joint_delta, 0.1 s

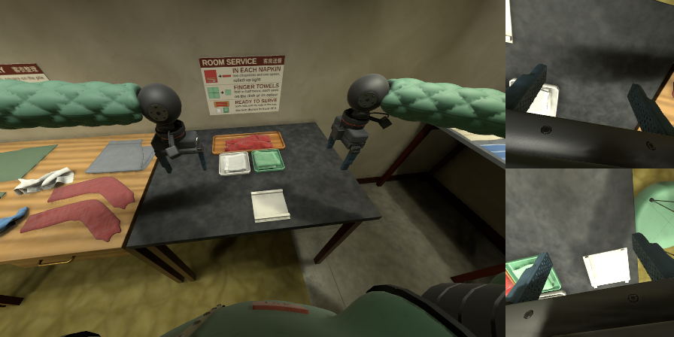R joints 101 76 -97 135 95 -91 -30, 531 -348 1052, 0 0 -100, -100 1 0, 98. L joints 105 51 -101 135 96 -84 82, 536 152 1051, 1 0 -100, 1 100 0, 100. Torso joints 676. Base. Head -7 46. Camera 141 -12 1436, 69 -8 -72, -12 -99 0

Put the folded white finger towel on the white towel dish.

done
